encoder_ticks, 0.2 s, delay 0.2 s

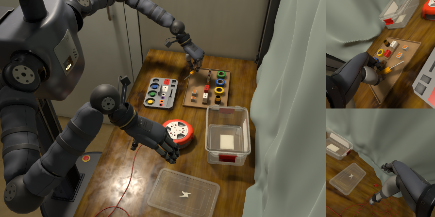R joints 49 61 -23 123 62 -98 40, 490 -312 383, 0 0 -100, 100 0 0, 96, tips 15 -12 123, 21 106 124, 4 106 125, -13 107 122, -28 104 102. L joints 41 72 -68 86 96 -26 -27, 521 422 80, 5 -2 -100, -89 45 -5, 2, tips 15 -35 124, 16 -59 125, 7 -45 63, -10 -42 56, -22 -41 51. Torso joints 745. Base. Camera 646 -854 1123, -16 68 -72, 98 19 -4
2608,2747,1787,3446,2751,934,2501,96,15,-12,123,21,106,124,4,106,125,-13,107,122,-28,104,102,2510,2870,1275,3026,3143,1755,1737,2,15,-35,124,16,-59,125,7,-45,63,-10,-42,56,-22,-41,51,745,0,0,2048

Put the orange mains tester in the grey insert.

2608,2747,1787,3447,2752,934,2501,96,15,-12,123,21,106,124,4,106,125,-13,107,122,-28,104,102,2479,2840,1343,2979,3328,1623,1391,1,17,-51,119,18,-43,119,7,-45,63,-11,-42,57,-21,-41,51,745,0,0,2048
